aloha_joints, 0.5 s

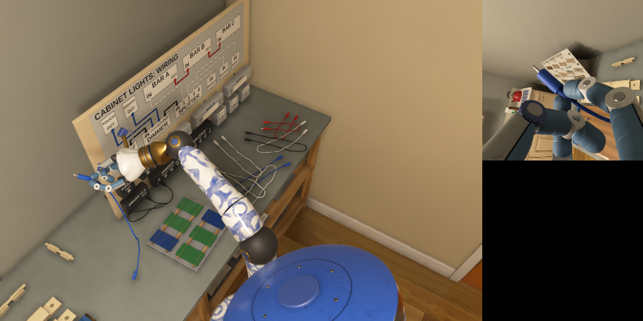R joints 12 0 -2 74 63 68 118, 556 90 563, 66 69 -30, -23 -19 -95, 16, tips 0 28 102, 9 5 144, -9 5 144. Torso joints 479. Base. Camera -122 394 1360, 36 -54 -76, -83 -55 0
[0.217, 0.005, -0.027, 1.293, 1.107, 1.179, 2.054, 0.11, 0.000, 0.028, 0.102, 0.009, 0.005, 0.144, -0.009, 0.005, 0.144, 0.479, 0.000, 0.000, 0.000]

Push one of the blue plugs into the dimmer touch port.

[0.286, 0.032, -0.100, 1.461, 0.994, 1.209, 2.006, 0.00, 0.000, 0.028, 0.102, -0.002, 0.004, 0.139, 0.002, 0.003, 0.139, 0.479, 0.000, 0.000, 0.000]
